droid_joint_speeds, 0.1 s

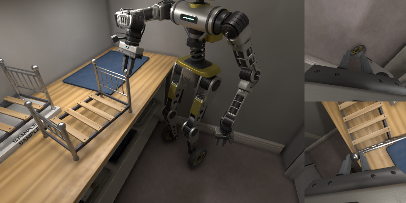R joints 85 14 -79 90 -114 90 -117, 503 10 1049, 34 7 -94, 19 -98 0, 25. L joints -32 18 -2 64 -153 32 -146, 49 350 513, 0 0 -100, 71 -71 0, 30. Torso joints 471. Base. Camera 846 651 1430, -48 -63 -62, -79 61 0

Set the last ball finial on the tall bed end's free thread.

[-0.01, 0.01, 0.01, 0.05, -0.04, -0.01, 0.13, 0.67, 0.00, 0.00, 0.00, 0.01, -0.01, 0.00, 0.01, 0.72, 0.000, 0.000, 0.000, 0.00]
